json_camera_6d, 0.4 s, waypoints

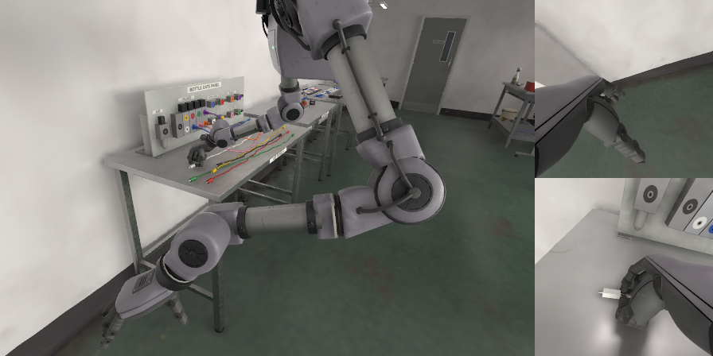R -336 -52 1290, -25 96 15, -76 -29 59, 0, tips 16 34 107, 21 53 109, 5 43 73, -11 40 65, -27 38 59. L -216 264 519, -6 89 44, 100 2 8, 96, tips 15 12 123, 26 -105 124, 5 -106 125, -16 -106 122, -40 -102 103. Base. Camera 542, 5 -89 -45
{"right": {"position": [-0.336, -0.052, 1.290], "rotation": [-0.606, -0.030, -0.795, -0.756, -0.289, 0.587], "gripper": 0.000, "thumb": [0.016, 0.034, 0.107], "index": [0.021, 0.053, 0.109], "middle": [0.005, 0.043, 0.073], "ring": [-0.011, 0.040, 0.065], "little": [-0.027, 0.038, 0.059]}, "left": {"position": [-0.216, 0.264, 0.519], "rotation": [-0.064, -0.448, 0.892, 0.996, 0.021, 0.082], "gripper": 0.096, "thumb": [0.015, 0.012, 0.123], "index": [0.026, -0.105, 0.124], "middle": [0.005, -0.106, 0.125], "ring": [-0.016, -0.106, 0.122], "little": [-0.040, -0.102, 0.103]}, "base": [0.000, 0.000, 0.000]}

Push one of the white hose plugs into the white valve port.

{"right": {"position": [-0.333, -0.056, 1.288], "rotation": [-0.626, -0.043, -0.778, -0.736, -0.297, 0.608], "gripper": 0.000, "thumb": [0.017, 0.045, 0.103], "index": [0.020, 0.042, 0.103], "middle": [0.005, 0.043, 0.069], "ring": [-0.011, 0.040, 0.061], "little": [-0.027, 0.038, 0.055]}, "left": {"position": [-0.216, 0.264, 0.519], "rotation": [-0.064, -0.447, 0.892, 0.996, 0.021, 0.082], "gripper": 0.096, "thumb": [0.015, 0.012, 0.123], "index": [0.026, -0.105, 0.124], "middle": [0.005, -0.106, 0.125], "ring": [-0.016, -0.106, 0.122], "little": [-0.040, -0.102, 0.103]}, "base": [0.000, 0.000, 0.000]}
